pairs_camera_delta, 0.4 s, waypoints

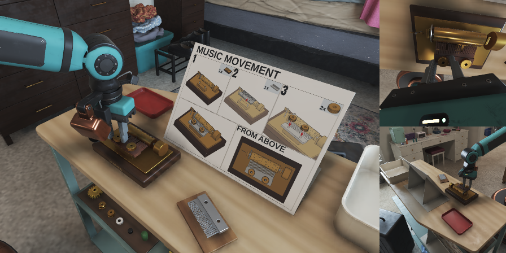R -195 24 711, -1 78 63, 94 22 -26, 33. Camera 1304, 1 -78 -62

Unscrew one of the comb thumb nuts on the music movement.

position x=+0 y=-1 z=+0 rotation rx=-0.5 ry=+21.2 rz=+17.0
